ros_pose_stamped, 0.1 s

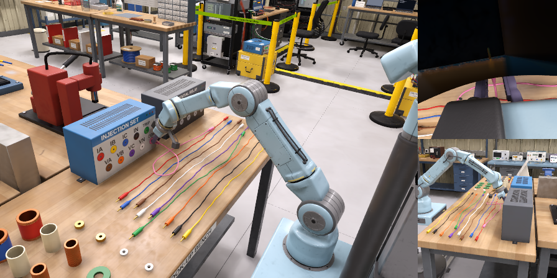R 748 -69 937, 50 0 -86, 0 -100 0, 22. Camera 37 811 1596, 40 -77 -50, -87 -49 6
pose: {position: {x: 0.7476, y: -0.0689, z: 0.9367}, orientation: {x: 0.965, y: -0.002, z: 0.261, w: 0.001}}
gripper: {position: 0.0216}

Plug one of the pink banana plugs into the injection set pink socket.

pose: {position: {x: 0.7251, y: -0.0553, z: 0.9562}, orientation: {x: 0.962, y: 0.056, z: 0.268, w: -0.013}}
